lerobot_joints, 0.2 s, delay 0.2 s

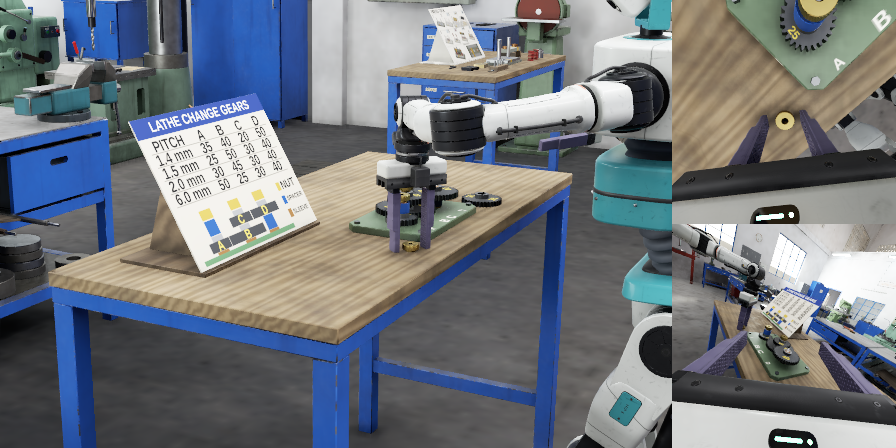R joints -13 6 35 137 96 -84 117, 366 -179 1036, 56 82 -7, 81 -54 22, 128. L joints 82 52 -89 107 -96 86 18, 443 242 875, 0 0 -100, -60 -80 0, 56. Torso joints 360. Base. Camera -395 2007 1441, 48 -84 -26, -87 -50 0
{"right_j1.pos": -12.9, "right_j2.pos": 6.5, "right_j3.pos": 35.4, "right_j4.pos": 136.8, "right_j5.pos": 96.4, "right_j6.pos": -84.1, "right_j7.pos": 116.9, "right_grip.pos": 100, "left_j1.pos": 81.9, "left_j2.pos": 52.5, "left_j3.pos": -89.1, "left_j4.pos": 106.9, "left_j5.pos": -96.3, "left_j6.pos": 86.1, "left_j7.pos": 17.7, "left_grip.pos": 44, "t1.pos": 359.7, "forward.pos": 0.0, "left.pos": 0.0, "turn_left.pos": 0.0}

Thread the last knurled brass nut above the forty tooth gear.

{"right_j1.pos": -12.9, "right_j2.pos": 6.5, "right_j3.pos": 35.4, "right_j4.pos": 136.8, "right_j5.pos": 96.4, "right_j6.pos": -84.1, "right_j7.pos": 116.9, "right_grip.pos": 100, "left_j1.pos": 82.0, "left_j2.pos": 52.5, "left_j3.pos": -89.0, "left_j4.pos": 106.9, "left_j5.pos": -96.3, "left_j6.pos": 86.1, "left_j7.pos": 17.7, "left_grip.pos": 14, "t1.pos": 359.7, "forward.pos": 0.0, "left.pos": 0.0, "turn_left.pos": 0.0}
